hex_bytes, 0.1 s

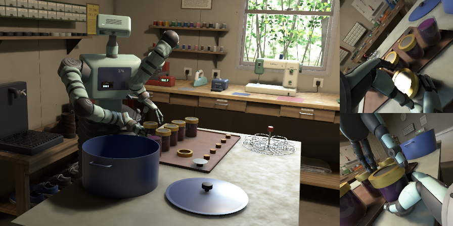R -65 534 1772, 94 34 -10, -10 1 -99, 55, tips 13 9 104, 20 77 105, 5 76 105. L -74 458 1771, 0 100 -1, -93 0 38, 81, tips 12 10 103, 20 -90 104, 6 -89 105. Base. Camera 571, 1 23 97, 100 -5 0

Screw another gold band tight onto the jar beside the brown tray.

80080080080080080080680080080080080080080080080080280480880180754900080080080080080C7F7800800800800800800
